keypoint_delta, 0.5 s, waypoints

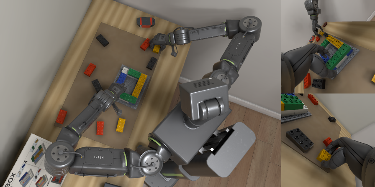R 214 1318 630, 0 100 0, -94 0 35, 27, tips 12 18 104, 20 57 105, 5 58 105, -9 36 47, -19 36 43. L 19 1259 348, 0 100 0, -55 0 -83, 51, tips 13 -7 104, 20 -71 105, 4 -72 105, -8 -34 53, -18 -33 48. Base. Camera 1346, 9 96 27, 100 -10 0

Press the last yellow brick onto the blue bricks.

R500500500485500505513500494t501515497i499492498m499493498r500500500l500500500 L509500417468499536534499464t500500500i500500500m501500500r500500503l500500502 B500500500
